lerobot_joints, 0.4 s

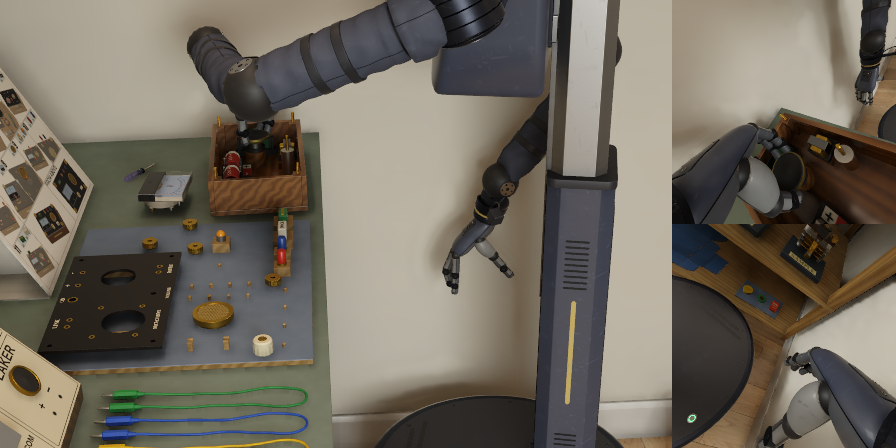R joints -44 21 -14 86 -5 -22 25, 70 -264 533, -33 -3 -94, 94 7 -33, 96, tips 15 -12 123, 21 106 124, 4 106 125, -13 107 122, -28 104 102. L joints 66 6 -80 70 93 -62 -51, 489 -120 896, 0 0 -100, 27 96 0, 50, tips 15 -14 124, 24 -78 125, 6 -78 125, -10 -43 56, -22 -41 51. Torso joints 743. Base. Camera -96 1771 1658, 20 -88 -44, -98 -21 -4
{"right_j1.pos": -43.8, "right_j2.pos": 21.0, "right_j3.pos": -14.4, "right_j4.pos": 85.9, "right_j5.pos": -4.6, "right_j6.pos": -22.1, "right_j7.pos": 25.0, "right_grip.pos": 100, "right_thumb_x.pos": 15.0, "right_thumb_y.pos": -12.1, "right_thumb_z.pos": 123.1, "right_index_x.pos": 21.1, "right_index_y.pos": 105.7, "right_index_z.pos": 124.2, "right_middle_x.pos": 4.0, "right_middle_y.pos": 106.3, "right_middle_z.pos": 125.3, "right_ring_x.pos": -12.5, "right_ring_y.pos": 106.7, "right_ring_z.pos": 121.6, "right_little_x.pos": -28.1, "right_little_y.pos": 104.4, "right_little_z.pos": 102.2, "left_j1.pos": 65.7, "left_j2.pos": 6.4, "left_j3.pos": -80.3, "left_j4.pos": 70.3, "left_j5.pos": 93.1, "left_j6.pos": -62.3, "left_j7.pos": -51.0, "left_grip.pos": 52, "left_thumb_x.pos": 14.7, "left_thumb_y.pos": -13.5, "left_thumb_z.pos": 124.5, "left_index_x.pos": 24.0, "left_index_y.pos": -78.4, "left_index_z.pos": 125.4, "left_middle_x.pos": 5.8, "left_middle_y.pos": -78.4, "left_middle_z.pos": 125.2, "left_ring_x.pos": -10.0, "left_ring_y.pos": -43.1, "left_ring_z.pos": 55.8, "left_little_x.pos": -21.7, "left_little_y.pos": -41.3, "left_little_z.pos": 50.8, "t1.pos": 742.8, "forward.pos": 0.0, "left.pos": 0.0, "turn_left.pos": 0.0}

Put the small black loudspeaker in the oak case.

{"right_j1.pos": -43.8, "right_j2.pos": 21.0, "right_j3.pos": -14.4, "right_j4.pos": 85.9, "right_j5.pos": -4.6, "right_j6.pos": -22.1, "right_j7.pos": 25.0, "right_grip.pos": 100, "right_thumb_x.pos": 14.9, "right_thumb_y.pos": -12.0, "right_thumb_z.pos": 123.1, "right_index_x.pos": 21.1, "right_index_y.pos": 105.6, "right_index_z.pos": 124.3, "right_middle_x.pos": 3.9, "right_middle_y.pos": 106.3, "right_middle_z.pos": 125.3, "right_ring_x.pos": -12.6, "right_ring_y.pos": 106.7, "right_ring_z.pos": 121.6, "right_little_x.pos": -28.2, "right_little_y.pos": 104.3, "right_little_z.pos": 102.2, "left_j1.pos": 65.5, "left_j2.pos": 6.5, "left_j3.pos": -80.4, "left_j4.pos": 70.3, "left_j5.pos": 93.0, "left_j6.pos": -62.1, "left_j7.pos": -51.1, "left_grip.pos": 36, "left_thumb_x.pos": 15.5, "left_thumb_y.pos": -36.5, "left_thumb_z.pos": 120.5, "left_index_x.pos": 22.0, "left_index_y.pos": -66.4, "left_index_z.pos": 123.4, "left_middle_x.pos": 6.8, "left_middle_y.pos": -66.4, "left_middle_z.pos": 122.2, "left_ring_x.pos": -10.4, "left_ring_y.pos": -42.5, "left_ring_z.pos": 55.9, "left_little_x.pos": -21.2, "left_little_y.pos": -40.9, "left_little_z.pos": 51.6, "t1.pos": 742.8, "forward.pos": 0.0, "left.pos": 0.0, "turn_left.pos": 0.0}
